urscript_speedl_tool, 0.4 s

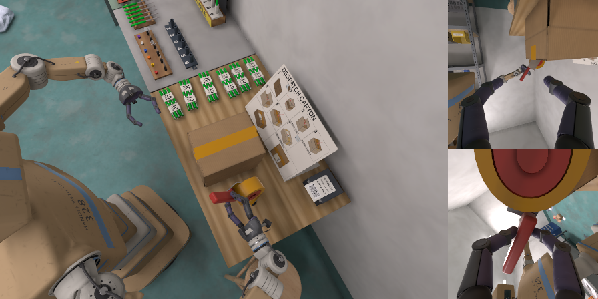R 58 848 147, -50 16 85, -42 82 -40, 16, tips 0 -16 145, 0 17 146. L -263 910 475, 65 18 -74, 75 0 66, 69, tips 0 43 146, 0 -42 147. Base. Camera 1133, 4 94 35, 100 -4 0

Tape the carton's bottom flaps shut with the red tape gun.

speedl(in_tool([0.001, -0.001, 0.001, 0.00, 0.00, 0.00]), a=5) # right
rq_move(252) # right
set_thumb([0.000, 0.000, 0.000]) # right
set_index([0.000, 0.000, 0.000]) # right
speedl(in_tool([0.000, 0.001, 0.000, 0.00, 0.00, 0.00]), a=5) # left
rq_move(115) # left
set_thumb([0.000, 0.000, 0.000]) # left
set_index([0.000, 0.000, 0.000]) # left
set_base([0.189, -0.005, -0.314])
